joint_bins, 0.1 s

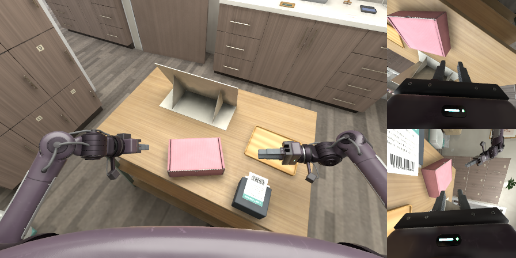R joints 14 50 -18 69 -84 37 74, 433 -248 977, 11 95 -28, -9 29 95, 30. L joints -7 37 2 116 -69 -35 90, 451 210 975, 44 -36 -82, 11 93 -35, 30. Torso joints 864. Base. Camera 128 0 1565, 58 2 -82, 3 -100 0

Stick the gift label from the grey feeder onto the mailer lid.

140 132 108 119 129 143 120 69 128 128 128 128 128 128 128 70 128 128 128 128
